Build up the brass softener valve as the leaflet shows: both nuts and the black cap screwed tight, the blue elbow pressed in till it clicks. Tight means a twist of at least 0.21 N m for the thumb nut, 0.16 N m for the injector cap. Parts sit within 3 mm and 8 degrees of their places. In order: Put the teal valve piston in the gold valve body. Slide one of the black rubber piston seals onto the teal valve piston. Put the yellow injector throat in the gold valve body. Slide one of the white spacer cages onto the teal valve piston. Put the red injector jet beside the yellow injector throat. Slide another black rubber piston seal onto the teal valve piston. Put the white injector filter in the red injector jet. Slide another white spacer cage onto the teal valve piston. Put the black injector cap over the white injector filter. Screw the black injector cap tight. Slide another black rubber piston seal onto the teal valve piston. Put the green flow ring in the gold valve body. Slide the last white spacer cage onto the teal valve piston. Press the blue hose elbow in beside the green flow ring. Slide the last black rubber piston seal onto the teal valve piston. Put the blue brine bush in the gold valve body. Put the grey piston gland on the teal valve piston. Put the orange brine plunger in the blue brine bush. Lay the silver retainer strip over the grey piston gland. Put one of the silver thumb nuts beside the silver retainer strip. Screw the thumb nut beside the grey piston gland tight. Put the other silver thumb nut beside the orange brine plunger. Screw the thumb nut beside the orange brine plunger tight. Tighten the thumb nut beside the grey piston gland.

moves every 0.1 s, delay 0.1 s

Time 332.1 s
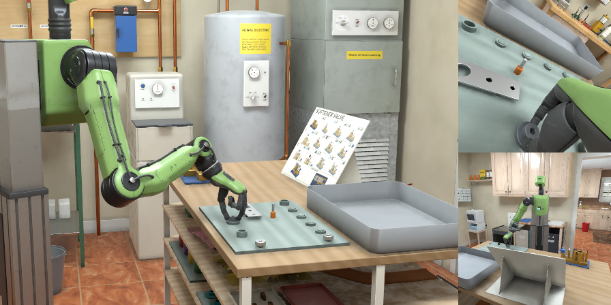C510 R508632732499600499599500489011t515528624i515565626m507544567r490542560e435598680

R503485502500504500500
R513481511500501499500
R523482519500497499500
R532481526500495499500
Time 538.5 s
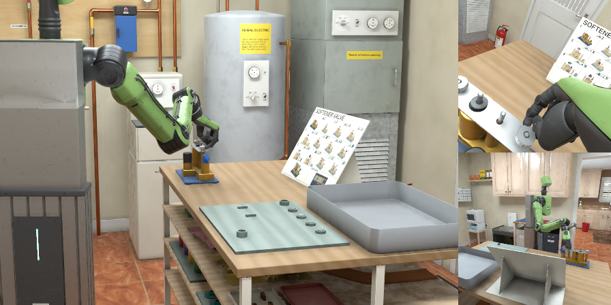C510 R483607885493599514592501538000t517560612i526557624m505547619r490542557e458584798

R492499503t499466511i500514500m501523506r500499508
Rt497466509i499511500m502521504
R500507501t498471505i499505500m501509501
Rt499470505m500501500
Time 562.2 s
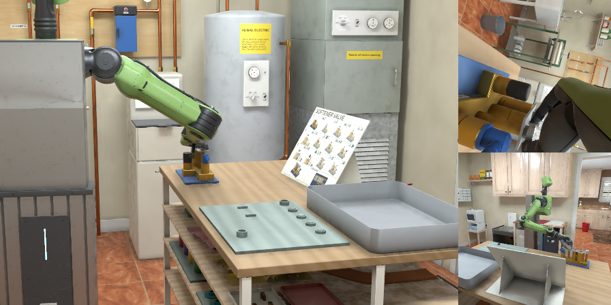C510 R479608885555542572421497562011t515527624i516563625m506543572r490541564e485568767

Ri508461477m500500497r500500497
R499499501498510503500t505542480i508460477m500500497r500500497
R498499504495525507500m500500497
R498498507492535510500t506541480m500500497r500501497
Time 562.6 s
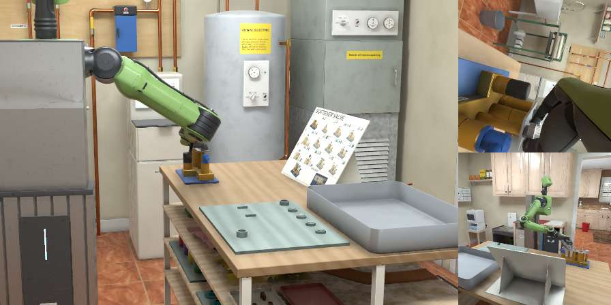C510 R479608885564547561433496574010t514528624i516563625m506544569r490541560e481573768

R500497508490541516500
R502496509489543522500t508542479m500500497r500501497
R504498507492530517500
Rt504539480i507464479m500500497r500501498
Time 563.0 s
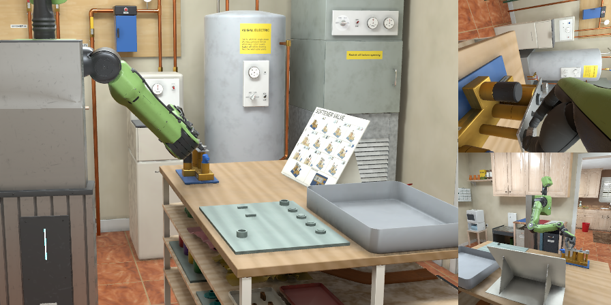C510 R476607886570570516480497598002t520533623i517557623m506544565r490542557e465586785

hold
R509502499500501500500
R509502500m500501499
Rt501536481
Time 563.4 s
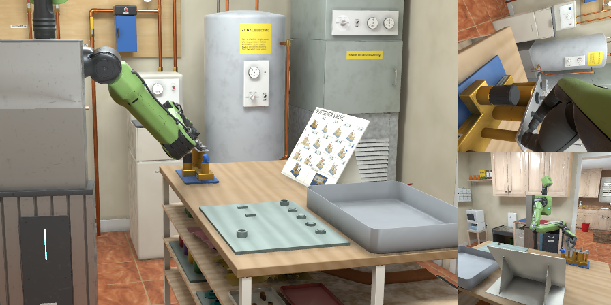C510 R476607886569571515482497598002t520533623i517557623m507544564r490543556e464587786

Rt500528487i505475486m500501501r500500501
Rt497508497i500495497m500499507r500499505
Rt496492502i499512502m500499506r501496507
Rt495489502i498515502m500499508r500498507
Rt494487502i498516502r500499505
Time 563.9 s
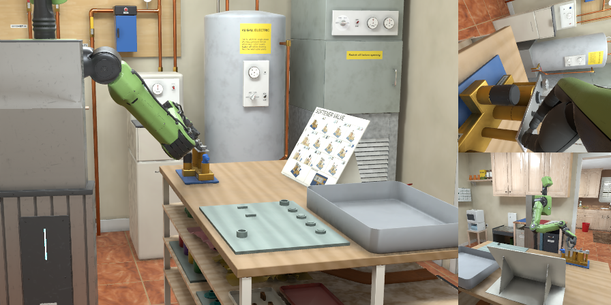C510 R477607886569571514483497598008t519530623i516563624m507543569r490540562e465586785

Rt496491501m500500504
R499499501t499498500i500501500
Rt501502500
Ri500497500
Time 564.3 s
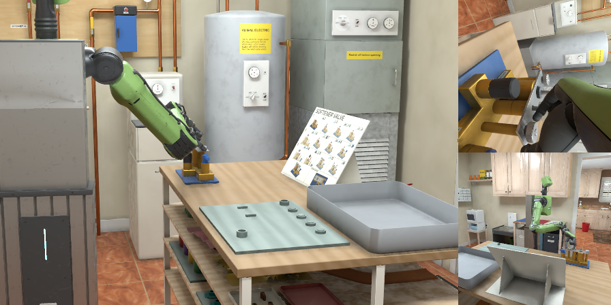C510 R479607886570571514483497599023t514520625i515574625m507543574r490540566e465586785

R500500500i500498500
hold
hold
R500494500500501500500
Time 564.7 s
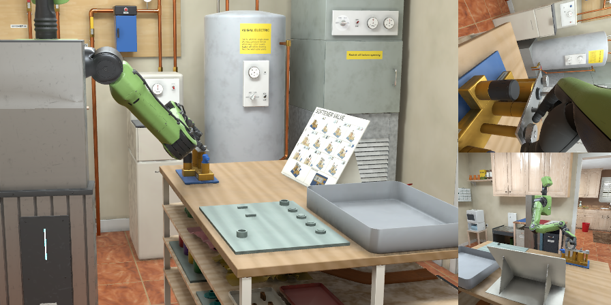C510 R479607886569571514483497598020t515522625i515572625m507543574r490540566e465586786

R501487499500503500500
R506481497500505499500
R512479493501506499500
R523485485501508497500
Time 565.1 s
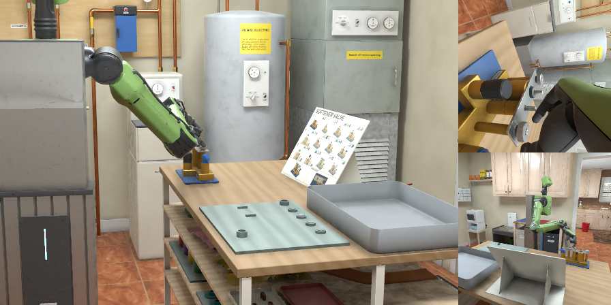C510 R480602885571570511488497599020t515522625i515571625m507543574r490540566e467584787

R534493477500510496500
R540498473500511496500
R541499473500512496500
R539498474500511495500
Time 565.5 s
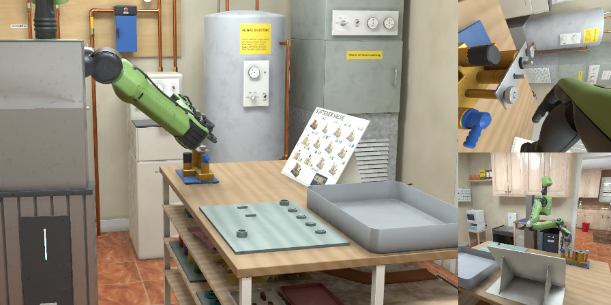C510 R495599875575566501502496600020t515522625i515571625m507543574r490540566e479574780

R537498476500511495500
R531498480499509496500
R523499486499507497500
R512499493
